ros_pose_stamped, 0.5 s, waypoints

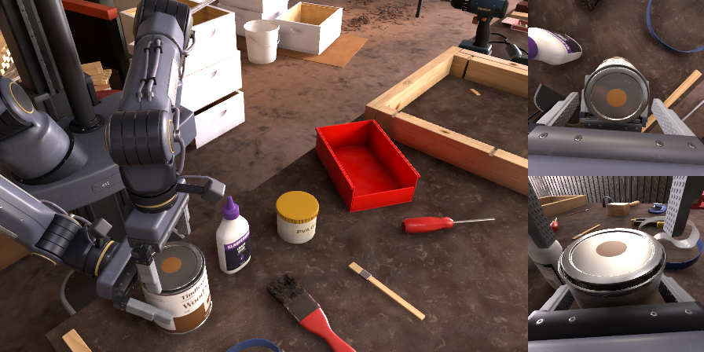R 557 -154 62, 82 47 -31, 50 -87 0, 107. L 552 -155 142, 0 0 -100, 50 -86 0, 110. Camera 973 -369 663, -54 56 -63, 73 69 -2
right_pose: {position: {x: 0.5573, y: -0.1539, z: 0.0624}, orientation: {x: -0.782, y: -0.210, z: -0.567, w: 0.151}}
right_gripper: {position: 0.1066}
left_pose: {position: {x: 0.5524, y: -0.1552, z: 0.1425}, orientation: {x: -0.965, y: -0.261, z: 0.000, w: 0.000}}
left_gripper: {position: 0.1100}

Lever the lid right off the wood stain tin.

right_pose: {position: {x: 0.5573, y: -0.1540, z: 0.0626}, orientation: {x: -0.782, y: -0.208, z: -0.568, w: 0.153}}
right_gripper: {position: 0.0880}
left_pose: {position: {x: 0.5536, y: -0.1563, z: 0.1347}, orientation: {x: -0.966, y: -0.257, z: 0.000, w: -0.001}}
